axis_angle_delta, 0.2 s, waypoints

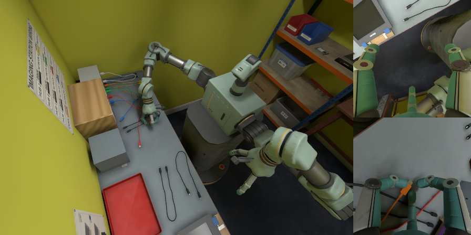R 427 -188 815, 12 53 -84, 93 22 28, 22, tips 0 -19 132, 16 9 132, -17 9 133. L 270 335 1125, 0 0 -100, 0 -100 0, 142, tips 0 82 147, 71 -41 147, -71 -41 147. Base. Camera 630 328 1714, -34 -45 -82, -86 49 9

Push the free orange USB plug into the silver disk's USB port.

right position: 0.0 -0.1 -1.2; rotation: 0.36 -0.68 -0.64 0.1; gripper: 2.2; thumb: 0.0 0.0 0.0; index: 0.0 0.0 0.0; middle: 0.0 0.0 0.0
left position: 0.0 0.0 0.0
base: 0.0 0.0 0.0
